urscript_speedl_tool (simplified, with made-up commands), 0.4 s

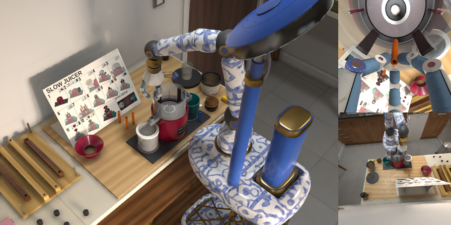R -63 1193 1267, -2 100 3, -49 1 -87, 17, tips 0 -14 147, 12 7 147, -19 11 146. Base. Camera 1433, 0 72 70, 100 0 0

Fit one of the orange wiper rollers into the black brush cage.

speedl(in_tool([0.001, 0.000, 0.011, 0.00, 0.00, 0.00]), a=5)
rq_move(251)
set_thumb([0.000, 0.000, 0.000])
set_index([0.000, 0.000, 0.000])
set_middle([0.000, 0.000, 0.000])
set_base([0.000, 0.000, 0.000])
